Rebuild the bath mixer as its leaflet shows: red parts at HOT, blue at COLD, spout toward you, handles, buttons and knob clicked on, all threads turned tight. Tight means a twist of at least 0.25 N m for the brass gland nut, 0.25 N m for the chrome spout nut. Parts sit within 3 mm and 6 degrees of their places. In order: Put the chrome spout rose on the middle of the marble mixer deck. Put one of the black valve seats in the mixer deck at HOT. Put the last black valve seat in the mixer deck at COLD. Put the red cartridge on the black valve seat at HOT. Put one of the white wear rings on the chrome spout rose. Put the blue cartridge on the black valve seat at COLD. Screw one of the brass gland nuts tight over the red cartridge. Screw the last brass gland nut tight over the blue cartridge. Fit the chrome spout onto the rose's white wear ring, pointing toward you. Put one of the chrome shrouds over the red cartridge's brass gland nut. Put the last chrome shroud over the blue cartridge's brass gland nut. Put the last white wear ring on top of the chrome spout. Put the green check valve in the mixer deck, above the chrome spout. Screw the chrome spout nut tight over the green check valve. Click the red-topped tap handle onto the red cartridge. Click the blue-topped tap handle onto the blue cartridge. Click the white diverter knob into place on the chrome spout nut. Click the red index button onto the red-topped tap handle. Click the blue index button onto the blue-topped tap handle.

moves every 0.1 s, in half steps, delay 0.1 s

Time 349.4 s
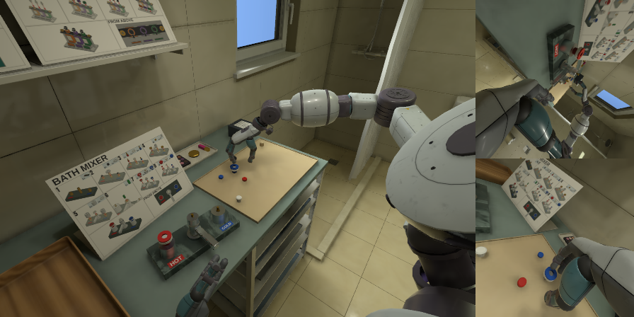C533 R503652480500600500401500513051t521522653i534593655m509594654e639585458 L485631335551447568502422437119t521514652i530370654m506370654e522705212

hold
hold
R491506500
R479514500
R464524501
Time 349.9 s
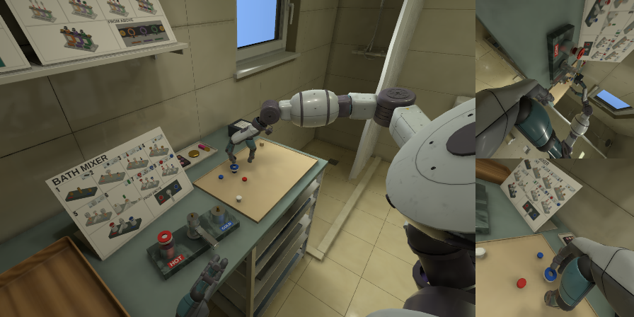C533 R502653480500600500401500513051t521522653i534593655m509594654e638585458 L485631335551447568502422437119t521514652i530370654m506370654e522705212

R454532504
R462536505
R479536502e474510503
R494530501e491502500
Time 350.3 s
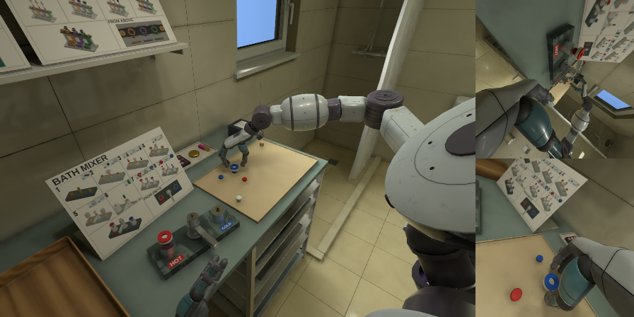C533 R494660481501600500401501513051t521522653i534593655m509594654e630587459 L485631335551447568502422437119t521514652i530370654m506370654e522705212

R498520501e494506501
R500508500e498504501
hold
hold
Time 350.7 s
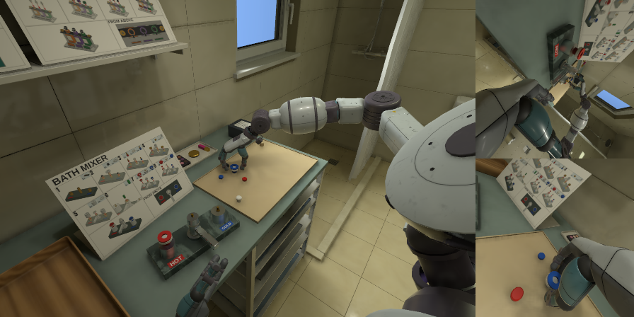C533 R494663481500600500401500513051t521522653i534593655m509594654e629588459 L485631335551447568502422437119t521514652i530370654m506370654e522705212

hold
R500500500
hold
Rt500503500i500498500m500499500
Rt500506500i500495500m500496500
hold
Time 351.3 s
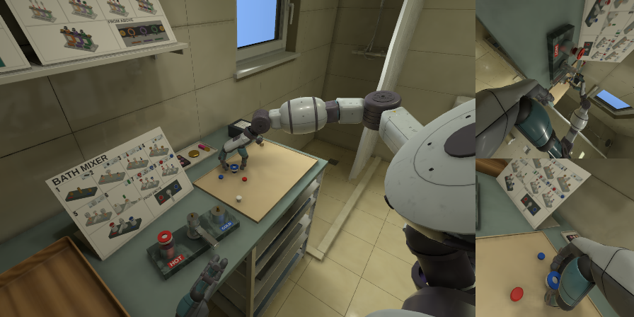C533 R494663481500600500401500513047t522525653i534592655m509593654e629588459 L485631335551447568502422437119t521514652i530370654m506370654e522705212

Rt500504500i500495500m500496500
Rt500504500i500495500m500496500
Ri500495500m500496500
Rt500503500i500495500m500496500
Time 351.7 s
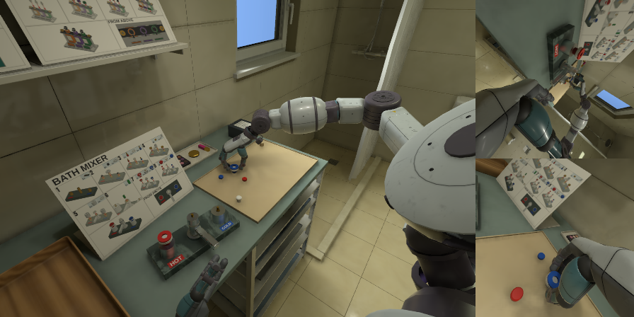C533 R494663481500600500401500513037t522529653i534586655m509587654e629588459 L485631335551447568502422437119t521514652i530370654m506370654e522705212

Rt500498500i499500500m500496500
Rt500504499i499497499m500499499
Rt501516496i499492498m500495498
Rt502527493i499488497m500491497
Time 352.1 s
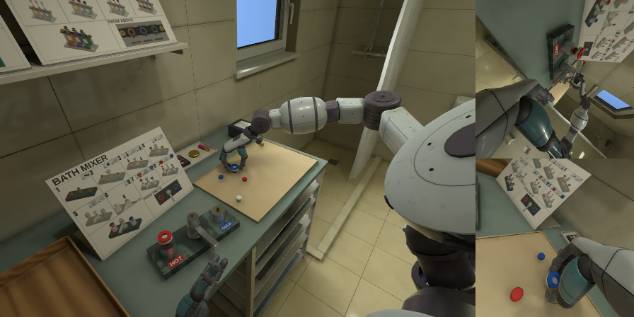C533 R494663481500600500401500513035t521530653i534584654m509586654e629588459 L485631335551447568502422437119t521514652i530370654m506370654e522705212

Rt502521495i499490498m500492498
Ri498489498m499491498
Rm499491497
hold
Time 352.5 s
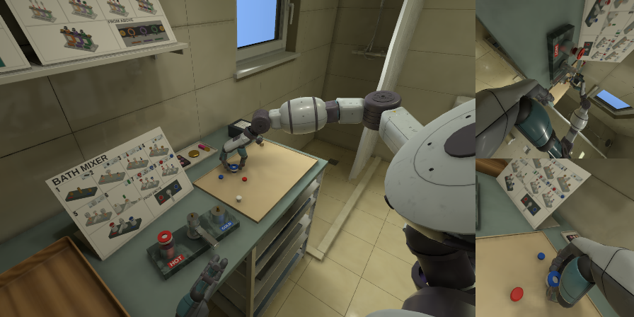C533 R494663481500600500401500513033t521531653i534584655m509585654e629588459 L485631335551447568502422437119t521514652i530370654m506370654e522705212

Ri499489497
hold
hold
R500492500
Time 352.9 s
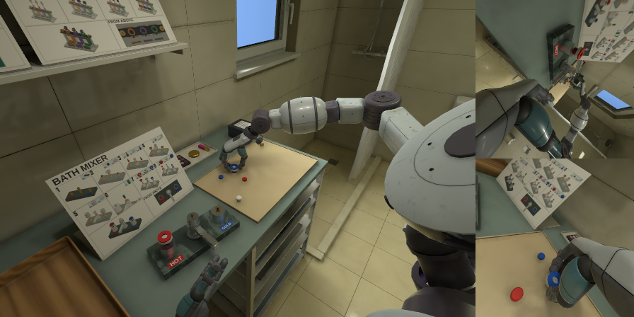C533 R494663481500600500401500513033t521531653i534583655m508585654e629588459 L485631335551447568502422437119t521514652i530370654m506370654e522705212

R500480500
R499462498t502521495i498489497m500491497
R499448489t503522494
R496442468e504468495
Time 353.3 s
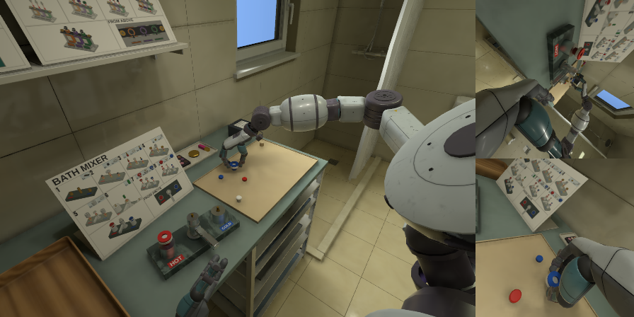C533 R494656481500600500401500513033t521531653i534583655m509585654e630586458 L485631335551447568502422437119t521514652i530370654m506370654e522705212

R492444443t503523494i498488497m500490497
R485454417
R483470400t503526492i498486496m500489496
R484478393t503528492m499488496e488472495
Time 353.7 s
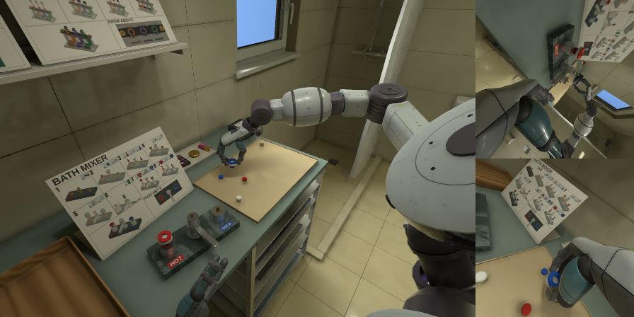C533 R491647465500600500401500513032t521531653i533583655m509585654e630580457 L485631335551447568502422437119t521514652i530370654m506370654e522705212

R484478393500502500500e483466493
R484476393e478468493
R483476391m500488496e474470494
R483476391e467472493
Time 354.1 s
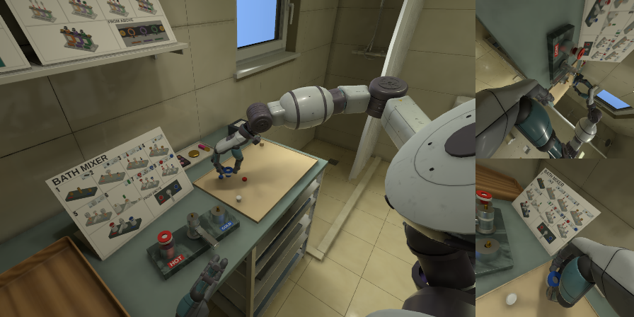C533 R488642444500600501401500514032t521532653i533583655m508585654e626573456 L485631335551447568502422437119t521514652i530370654m506370654e522705212

R484480393499500498500e461470491
R484480393e459470490
R482476394e455468488
R484478398e458470489
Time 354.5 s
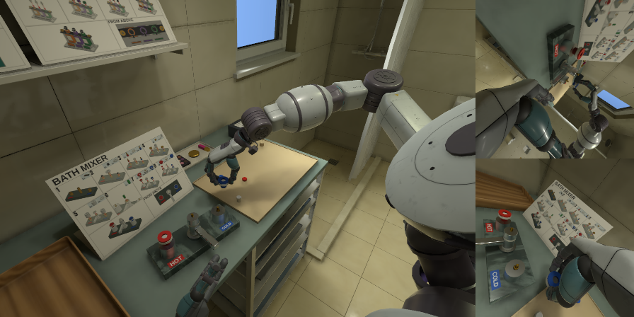C533 R484638422500600500401500514032t521532653i534583655m508585654e618567454 L485631335551447568502422437119t521514652i530370654m506370654e522705212

R487480407e457472487
R487482425498502501500
R491490441
R494506463
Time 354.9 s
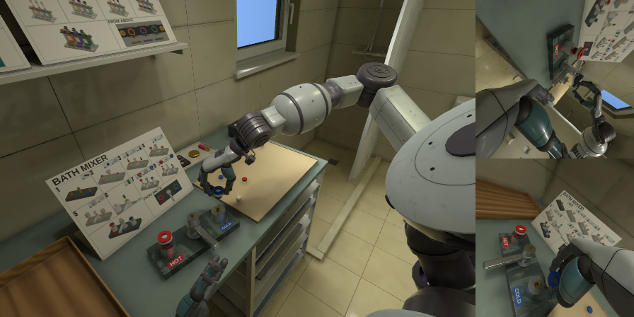C533 R481634405500600500401500515032t521532653i534583655m508585654e609562452 L485631335551447568502422437119t521514652i530370654m506370654e522705212

R496518480
R499524494
R500520500
hold
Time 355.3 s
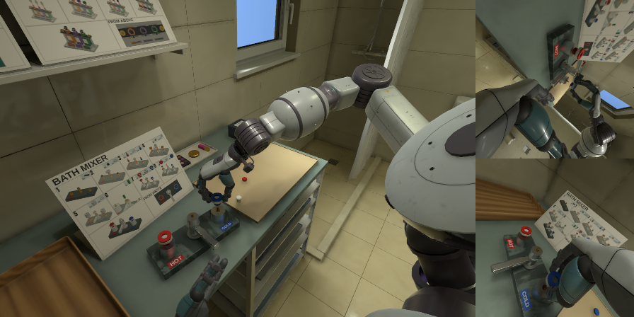C533 R480638403500600500401500515032t521532653i534583655m508585654e607564452 L485631335551447568502422437119t521514652i530370654m506370654e522705212

R500504500
hold
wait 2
R502508499e499496498
R501516497
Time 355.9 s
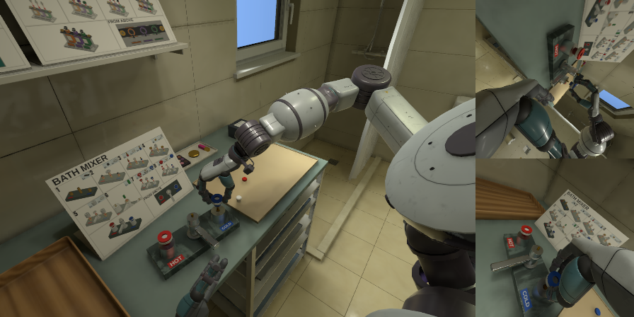C533 R481639403500600500401500515032t521532653i534583655m508585654e607564452 L485631335551447568502422437119t521514652i530370654m506370654e522705212

R501520497
R500518500
hold
hold
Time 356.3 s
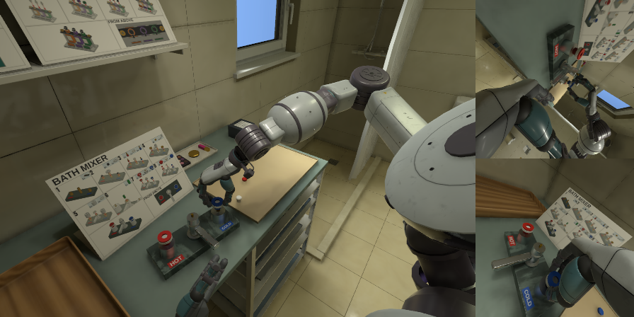C533 R481643403500600500401500515032t521532653i534583655m508585654e606565453 L485631335551447568502422437119t521514652i530370654m506370654e522705212

hold
hold
R500500500
hold
hold
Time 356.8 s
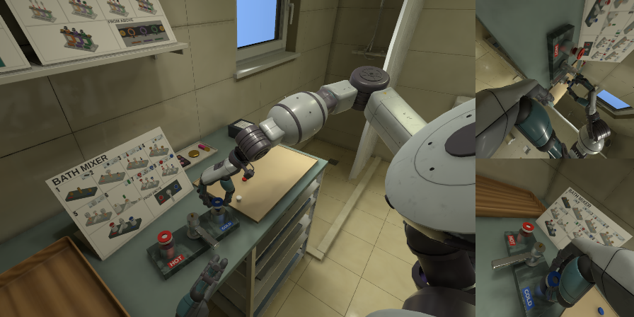C533 R481643403500600500401500515032t521532653i534583655m508585654e606565453 L485631335551447568502422437119t521514652i530370654m506370654e522705212

R500508500
R500518500
R500524500
R500524500
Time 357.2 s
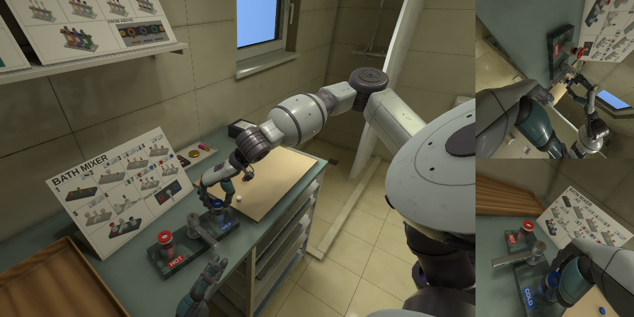C533 R480645403500600500401500515032t521531653i533583655m508585654e606567453 L485631335551447568502422437119t521514652i530370654m506370654e522705212

R502524499
R500530500
hold
R502526499
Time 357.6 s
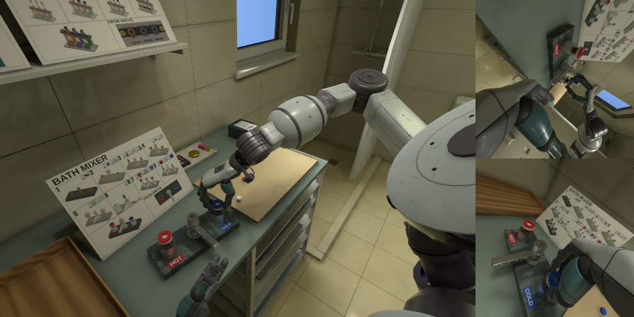C533 R480646403499600500401499515032t521532653i533583654m508585654e606568453 L486631335551447568503422437119t521514652i530370654m506370654e522705212

R502516499e496494497
R502504499e498492496
R500496500
R502490499
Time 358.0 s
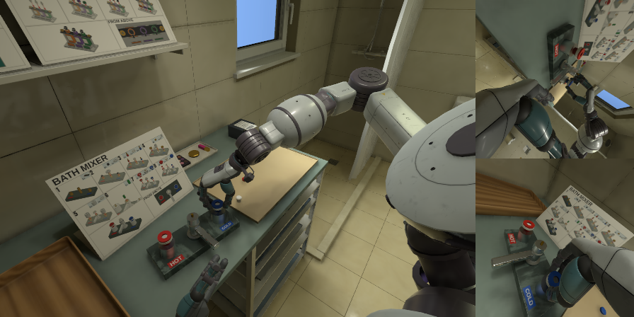C533 R480645403500600500401500515032t521532653i534584655m508585654e606566453 L485631335551447568502422437119t521514652i530370654m506370654e522705212

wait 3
R499496498t501514497i499492498m500493498
R499498498t500499500i500499500m500499500
Ri500501500m500501500
R502494499i500501500
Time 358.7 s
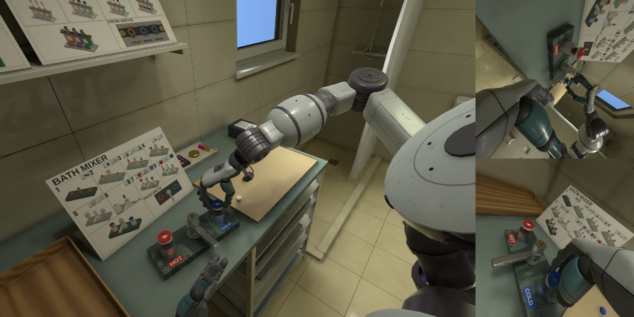C533 R480645403500600500401500515035t521530653i534585655m508586655e606566453 L485631335551447568502422437119t521514652i530370654m506370654e522705212

R502484499t500500499i500501500m500501500
R503470501t500499500i500501500m500501500
R506454506502502499500t500495500i500505500m500505500e516474496
R515446515502506499500t500492501i500508500m500508500e527468495
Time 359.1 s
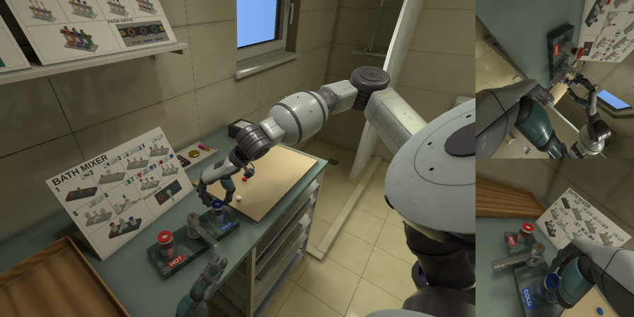C533 R481639403500600500401500516038t521529653i534587655m508588655e608564452 L485631335551447568502422437119t521514652i530370654m506370654e522705212

R529466530500510500500m500506500e544484501
R545500546500512500500t501496500m501502500e558508510
R561534563500518500500e569526515
R567550571500520500500e577534516
